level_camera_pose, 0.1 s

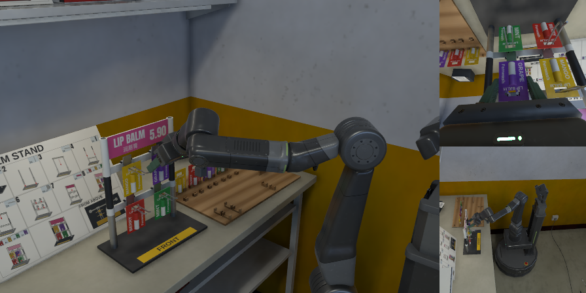R -161 492 1050, -55 68 49, -66 1 -75, 59. Base. Camera 708, 0 38 92, 100 -1 0
R460623512445568549434501425059 B500500500

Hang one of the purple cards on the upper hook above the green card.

R460623512445568549434501425074
